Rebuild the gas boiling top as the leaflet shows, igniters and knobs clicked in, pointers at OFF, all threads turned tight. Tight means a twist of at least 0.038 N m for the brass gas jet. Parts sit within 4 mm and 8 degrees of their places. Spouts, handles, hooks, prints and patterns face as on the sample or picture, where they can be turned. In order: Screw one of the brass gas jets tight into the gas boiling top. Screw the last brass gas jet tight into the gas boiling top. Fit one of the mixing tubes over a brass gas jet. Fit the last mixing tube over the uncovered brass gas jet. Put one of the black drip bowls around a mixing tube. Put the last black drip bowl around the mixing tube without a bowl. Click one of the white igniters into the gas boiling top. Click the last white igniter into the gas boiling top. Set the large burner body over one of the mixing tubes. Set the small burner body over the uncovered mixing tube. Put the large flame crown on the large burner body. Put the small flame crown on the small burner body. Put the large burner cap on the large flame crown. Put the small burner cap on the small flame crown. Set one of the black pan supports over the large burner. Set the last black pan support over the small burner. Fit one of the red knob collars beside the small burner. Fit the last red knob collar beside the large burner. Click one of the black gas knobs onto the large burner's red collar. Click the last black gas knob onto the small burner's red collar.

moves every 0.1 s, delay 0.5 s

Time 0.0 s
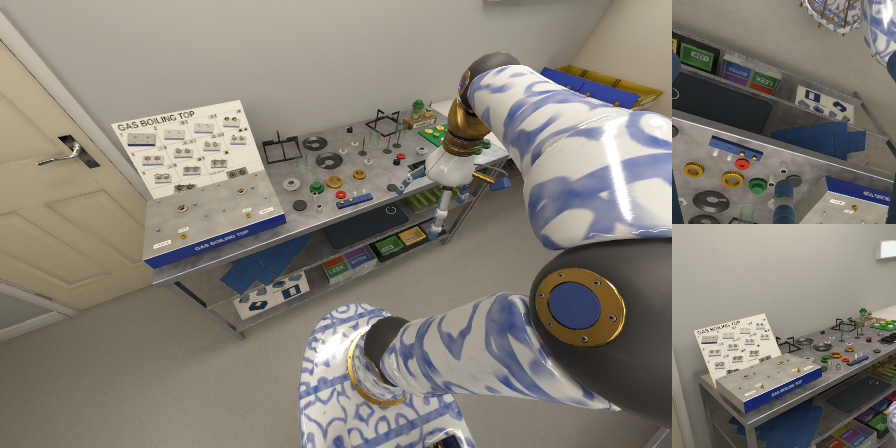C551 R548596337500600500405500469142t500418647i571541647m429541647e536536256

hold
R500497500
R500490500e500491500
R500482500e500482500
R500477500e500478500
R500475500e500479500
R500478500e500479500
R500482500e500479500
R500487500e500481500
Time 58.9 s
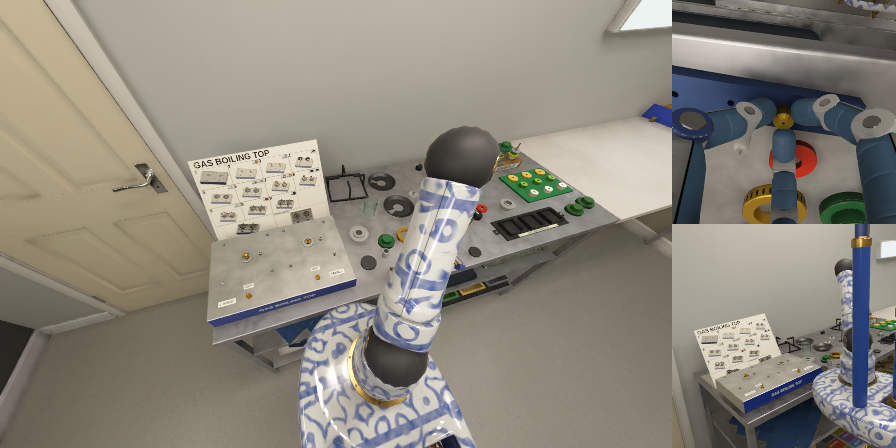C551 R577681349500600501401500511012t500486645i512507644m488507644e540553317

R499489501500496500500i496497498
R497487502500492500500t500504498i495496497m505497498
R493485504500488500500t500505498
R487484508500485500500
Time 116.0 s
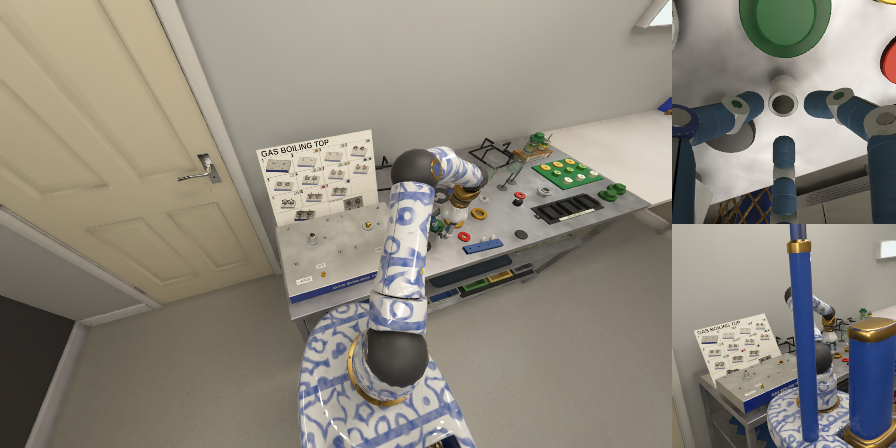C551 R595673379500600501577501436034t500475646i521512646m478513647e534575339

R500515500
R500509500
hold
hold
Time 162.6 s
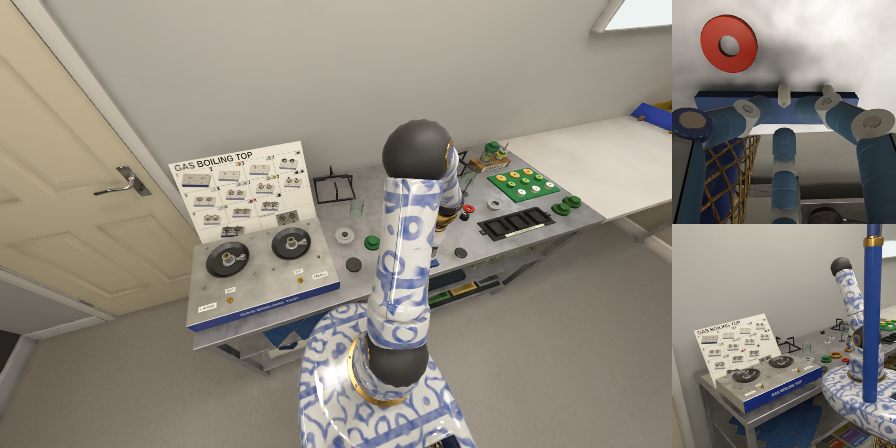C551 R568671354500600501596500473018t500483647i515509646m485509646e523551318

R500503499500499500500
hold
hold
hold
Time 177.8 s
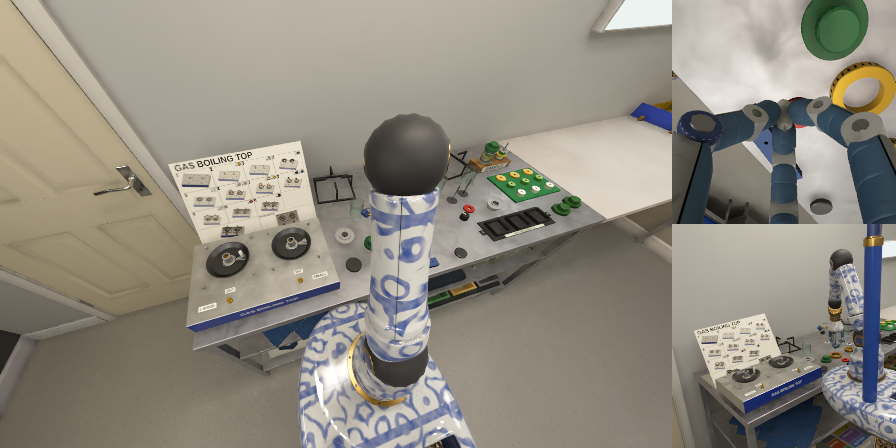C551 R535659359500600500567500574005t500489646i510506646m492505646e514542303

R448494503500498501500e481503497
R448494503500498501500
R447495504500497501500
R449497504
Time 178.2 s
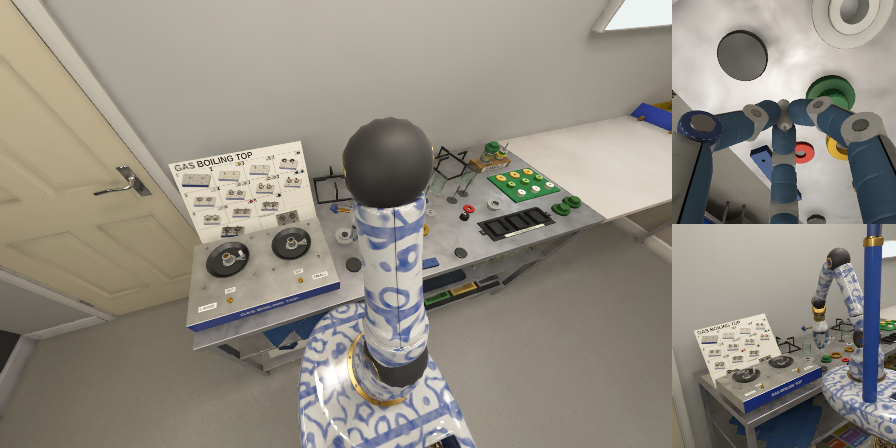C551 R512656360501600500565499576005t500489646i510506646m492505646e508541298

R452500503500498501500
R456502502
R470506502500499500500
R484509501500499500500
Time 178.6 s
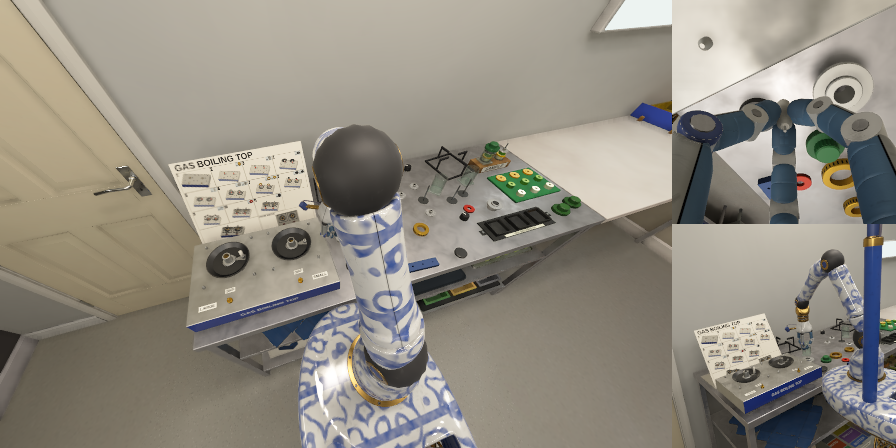C551 R488653362500600500562500578005t500489646i510506646m492505646e500542297

R494506501t500511494i484490489m515492490
R499501500
hold
hold
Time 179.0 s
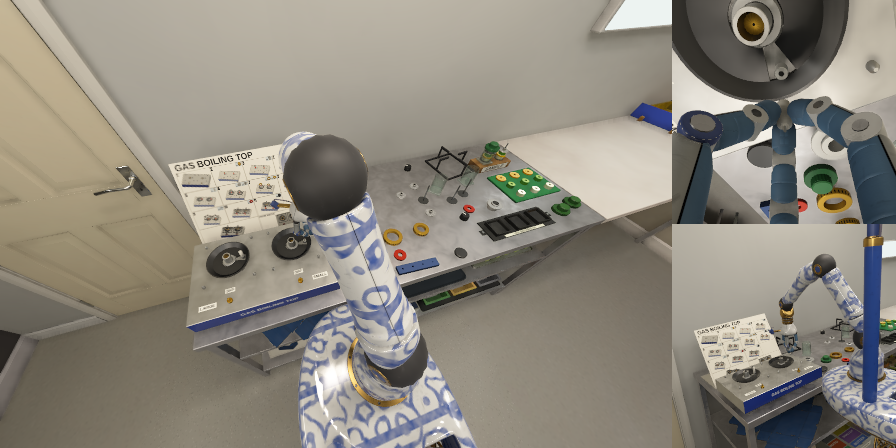C551 R470653363500600500560500580005t500489646i510506646m492505646e491545298

R502503499502500501500
R502507498503500501500
R501508498
R501508500
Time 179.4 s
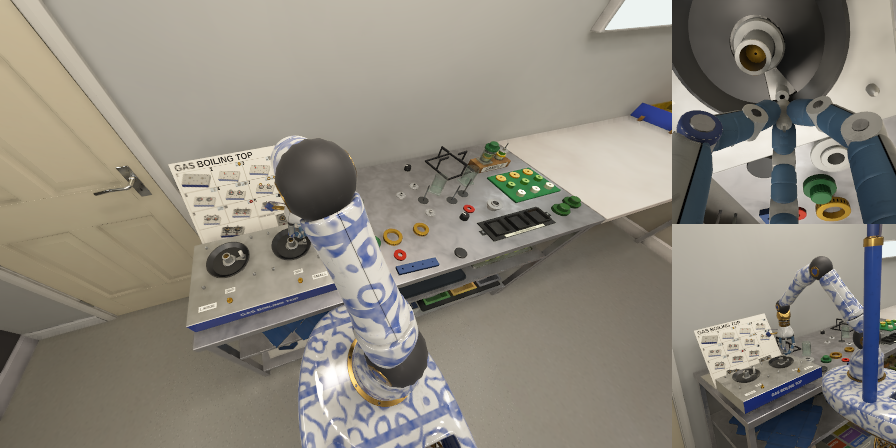C551 R465656363500600500560500580005t500489646i510505646m492505646e488547300

hold
R500501500
hold
hold
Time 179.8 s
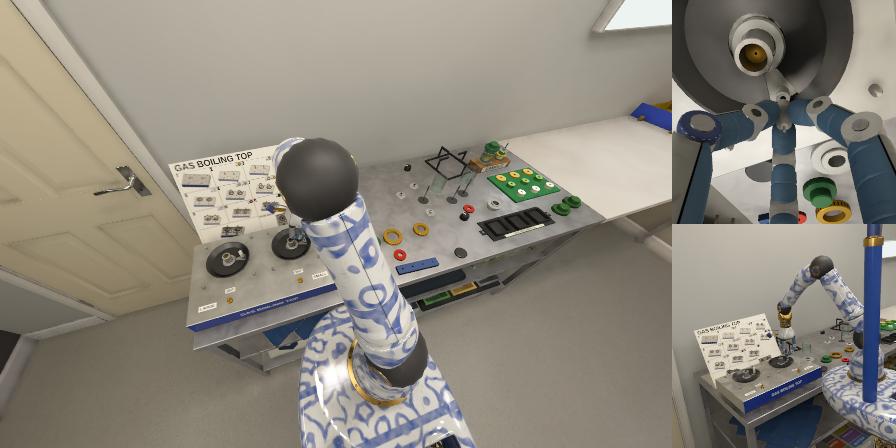C551 R465658363499600502560499580005t500489646i510505646m492505646e488547299

R500503500
R500506500
R500507500
R500509500
R500509500
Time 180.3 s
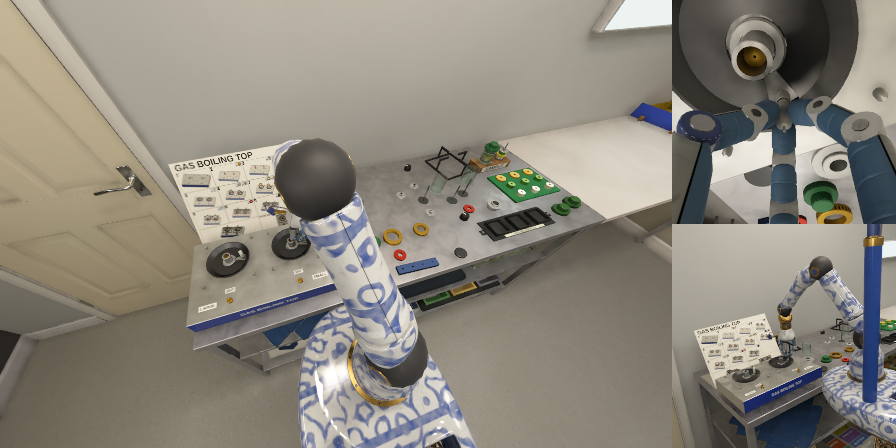C551 R466659363499600502560499580005t500489646i510505646m492504646e488547300

Ri485492491m515491490
hold
hold
R500505500
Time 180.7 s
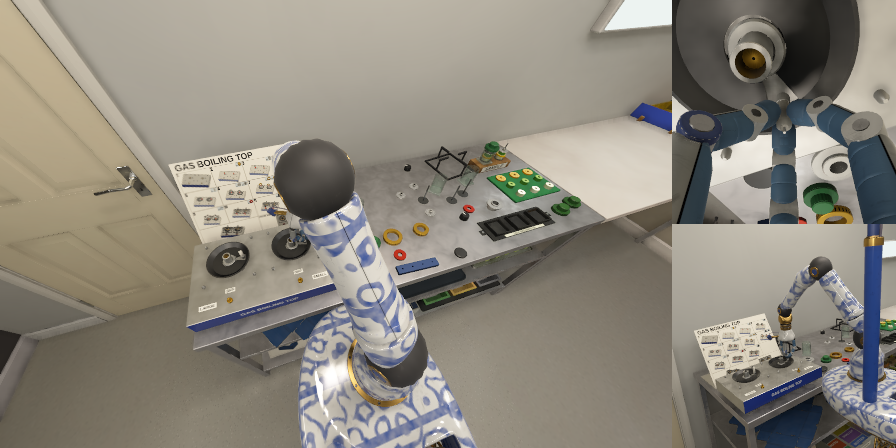C551 R465660363499600503560499580005t500489646i510505646m492504646e487548301

R500502500
R500500500
R500499500
R500499500
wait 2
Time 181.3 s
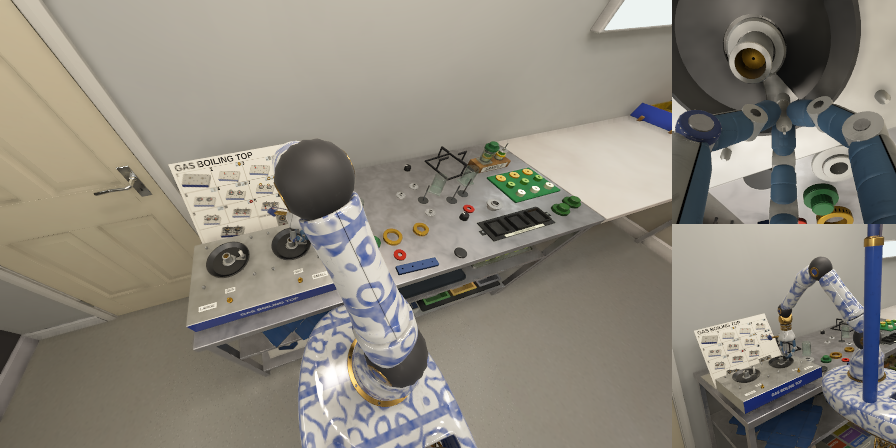C551 R466660363499600503560499580005t500489645i510505645m492504645e487548301

R500500500t500506498i492495496m508496496
Rt500500499i499500500m501500500
Rt500499500i501500500m499500500
R500501500t500499499i501501499m499501499
Rt500498500i502501499m498501499
R500499500t500497500i502501500
R500493500t500491501i508505501m491505501
R502486501t500486501i512507501m486508501
R513482506t500483501i515509501m483510501
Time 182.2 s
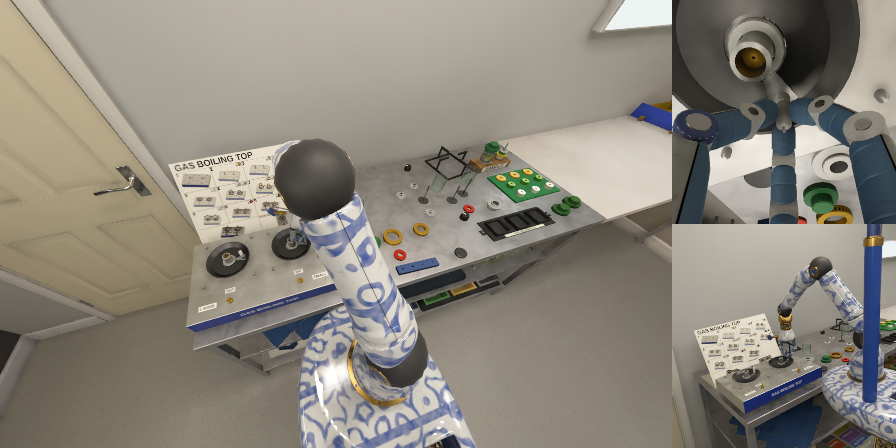C551 R466660363499600502560499580009t500487646i511506646m490505646e488548300

R525482511t500482500i516509500m483510500
R535488516499499500500t500482500i516510500m483510500
R542496519t500482500i516510500m484510500
R544504520i512507500m488507500
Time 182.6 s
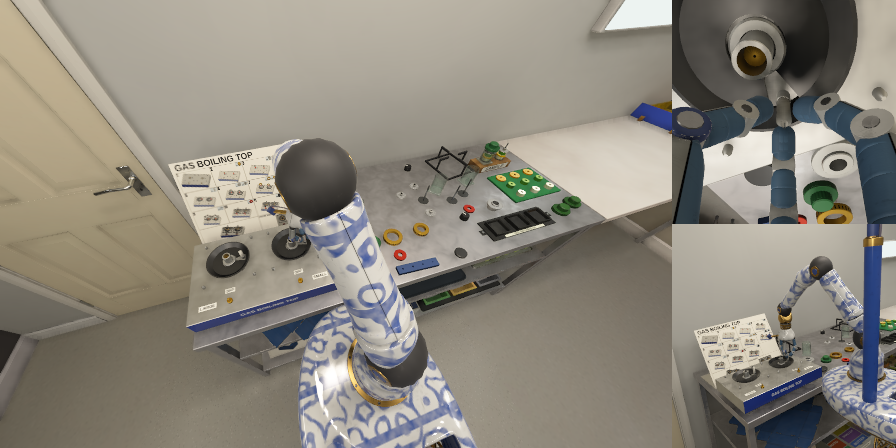C551 R466658362499600502560499580021t500480646i516509646m485508646e488547300

R544510519499499499500t500494500
R540519518
R534527516
R524533511500500500500
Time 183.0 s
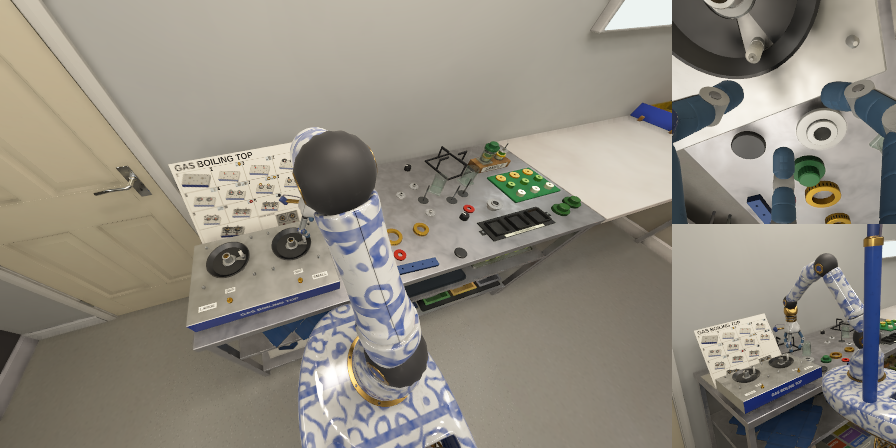C551 R478652368499600502559499581067t500457647i535520647m465520647e494545300

R515535507
R507528503
R502518501
R500508500
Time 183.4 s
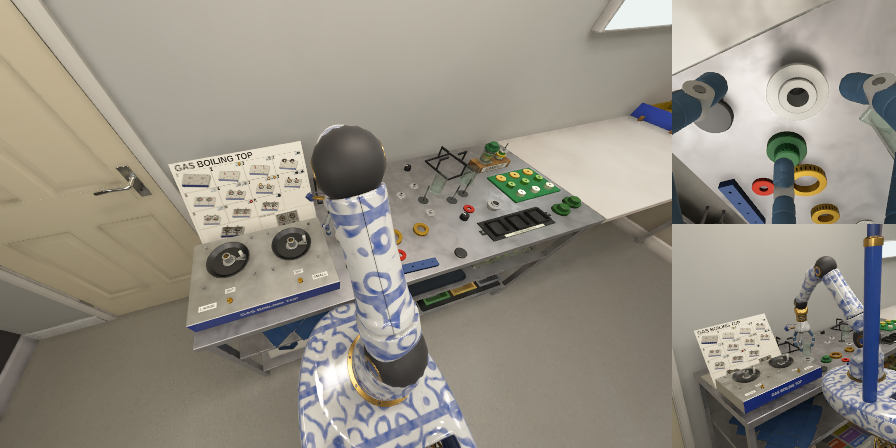C551 R496658376499600501558500581086t500449647i544525647m456525647e498548308

R500502500
hold
hold
hold
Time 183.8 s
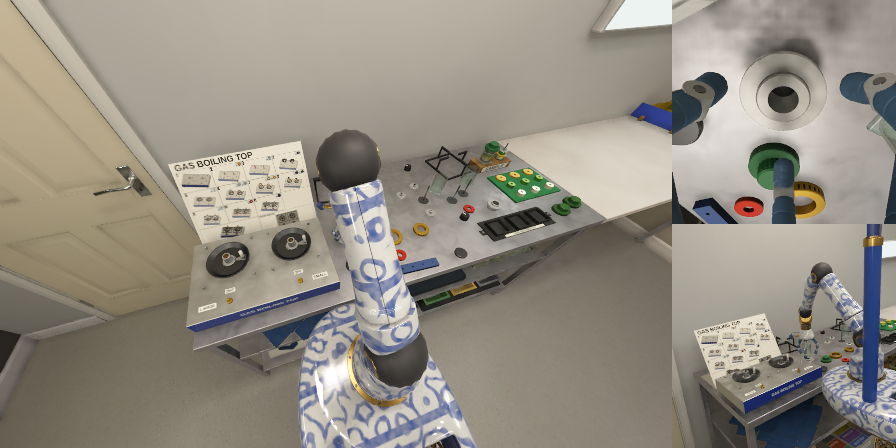C551 R502672379499600500558500582087t500449647i544526647m456525647e499554318

hold
R500507499
R500514499
R500516500500499500500
R500515500
R500508500500500500500
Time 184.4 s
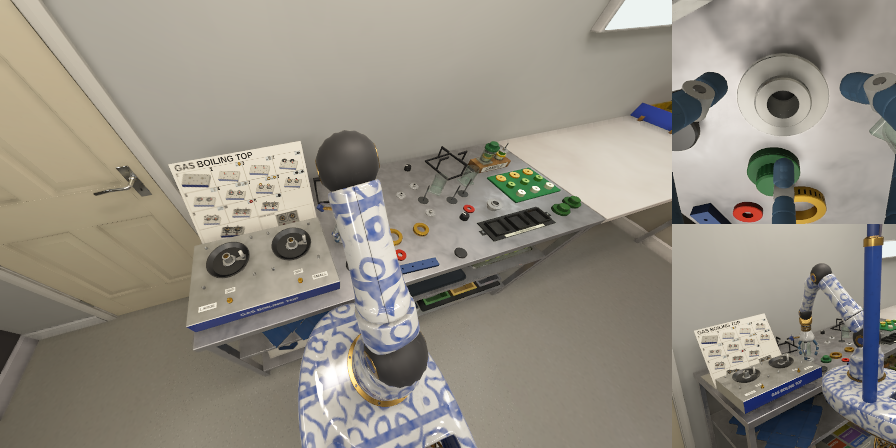C551 R502673379499600501558500581087t500449647i544526647m456525647e498555319

hold
R500500500
hold
Rt500503500i498499500m503499500
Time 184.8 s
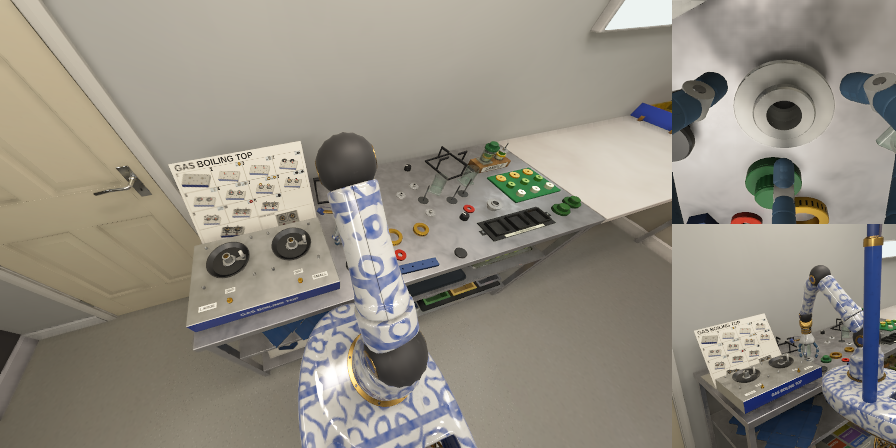C551 R502678379499600500557500582087t500449647i544526647m456525647e498557322

Rt500505500i496498500m504498500
Rm504498500
Rt500505500i496497500m504497500
Rt500505500i496497500m504497500
Rt500505500i496497500m504497500
Rt500500499i499500500m501500500
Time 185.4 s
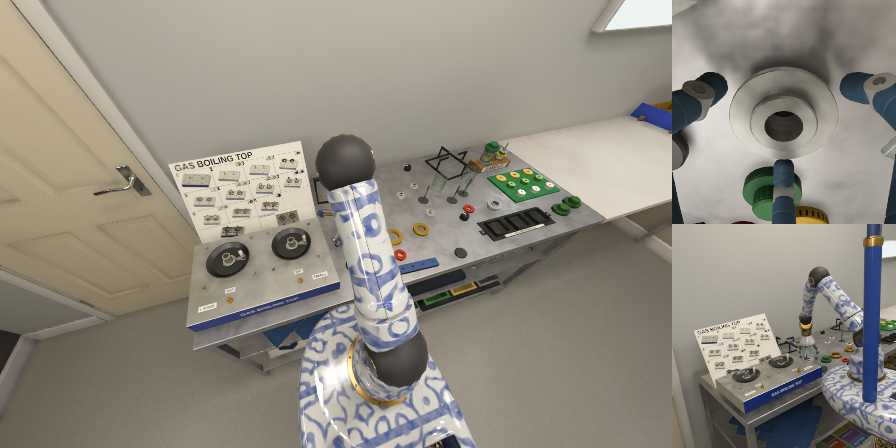C551 R502680379499600500557500582086t500449647i544525647m456525647e498559323

Rt500504499i494497499m505497499
Rt500509498i489494498m511494498
Rt500513498i485491497m515491497
R500498500
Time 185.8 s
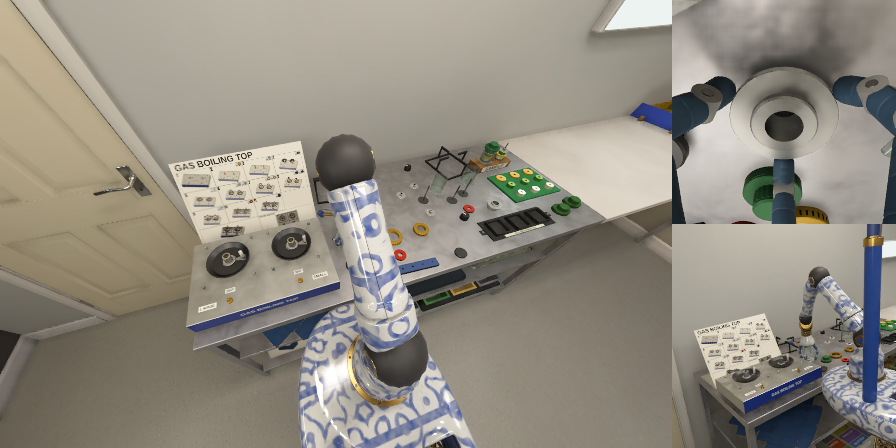C551 R502680379499600500557500582074t500455647i539523647m461522647e498559323

R500492500m514492497
R500483499
R497471498
R492460497
R485456495
R477457492
R469462489
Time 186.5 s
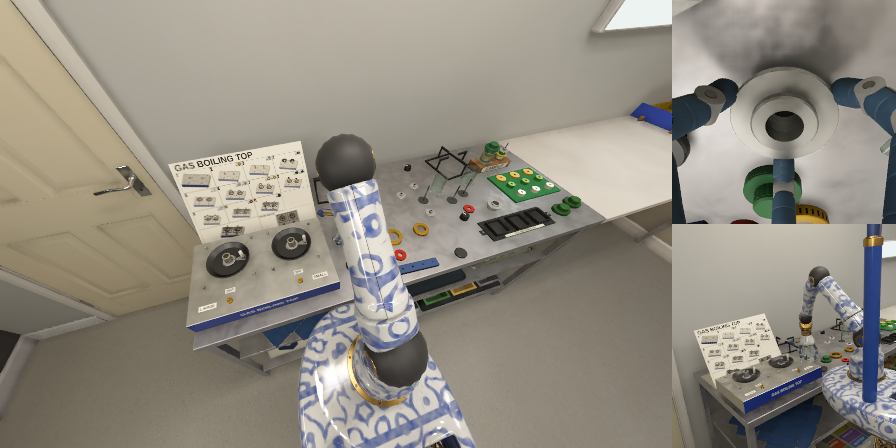C551 R502679379499600500557500582071t500457646i538522647m463521646e498558322

R464468486
R460474485e490493479
R456479484
R454484483
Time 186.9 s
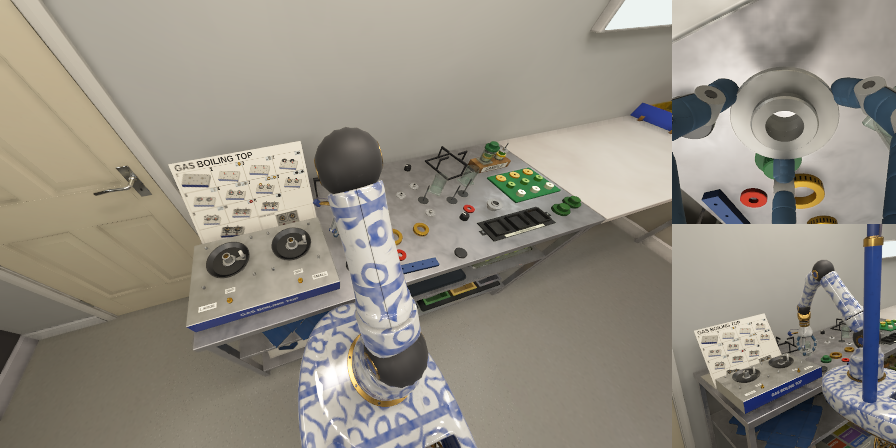C551 R498663378499600501557500582071t500457646i538522647m463522646e498551313

R454487483500501500500
R453489483
R453492483i486490497
R453495483
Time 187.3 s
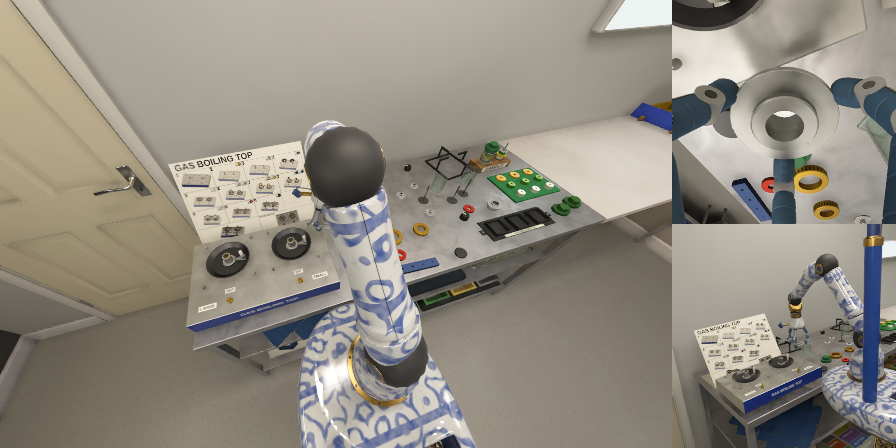C551 R485650373499600501557500582071t500457646i538522647m463522646e496545302

R452497482
R452499482
R453501483
R453502483
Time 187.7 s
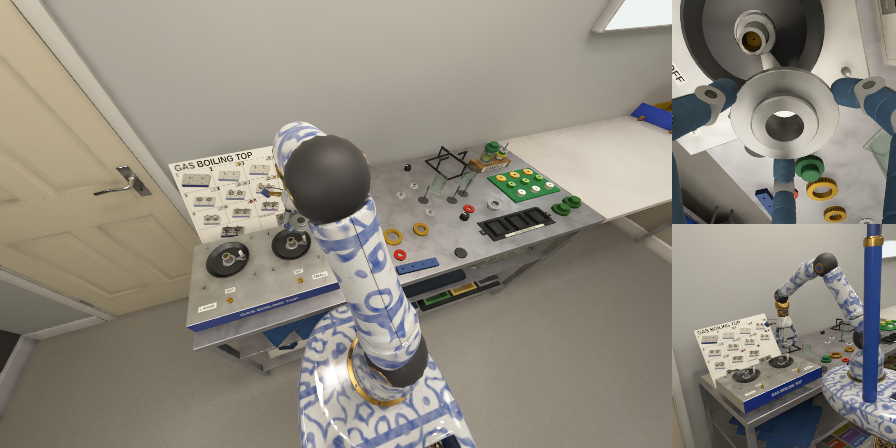C551 R465643365500600501558500581071t500457646i538522647m463522646e491545296

R452503483500501501500
R452505482
R454507482
R458512484
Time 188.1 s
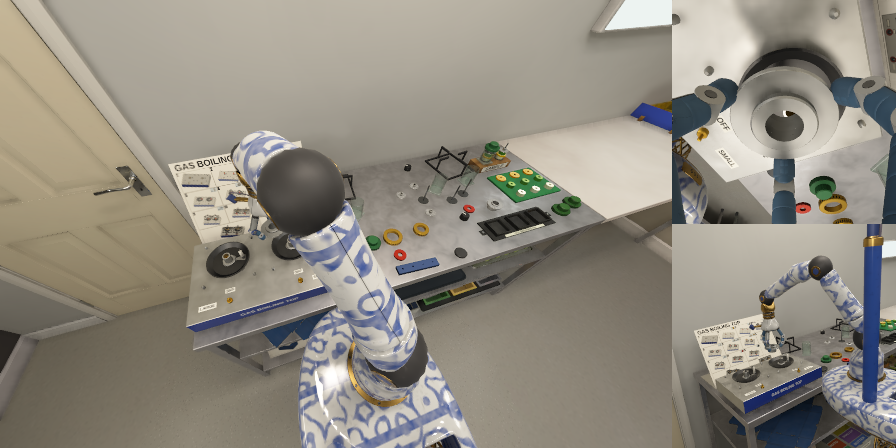C551 R441641356500600500558500581071t500457647i538522647m463522646e483547294

R465516487
R478516492
R491513497
R498507499
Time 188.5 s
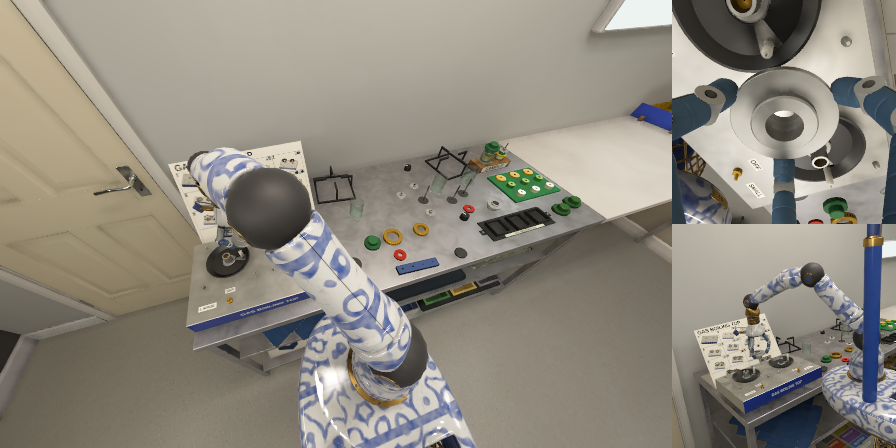C551 R420642348500600500559500581071t500457647i538522647m463522646e473553293

R500502500
hold
hold
R500504501
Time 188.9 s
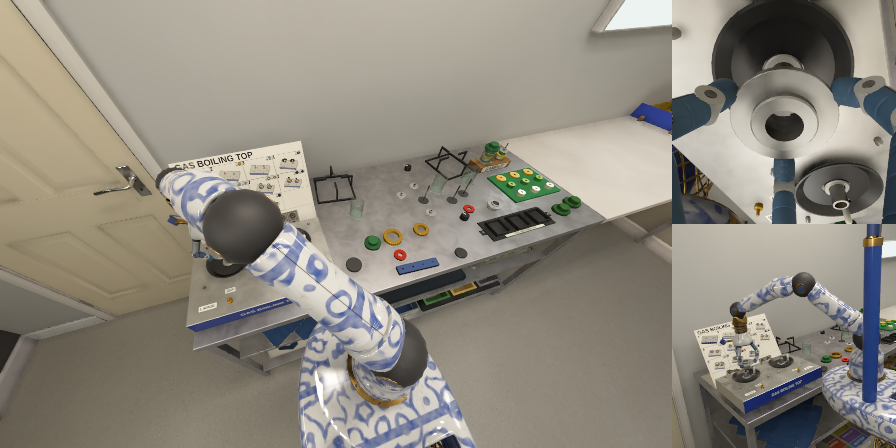C551 R405649343500600500559500581071t500457647i538522647m463522646e464561293

R500510501
R500514501
R500514500
R500512500
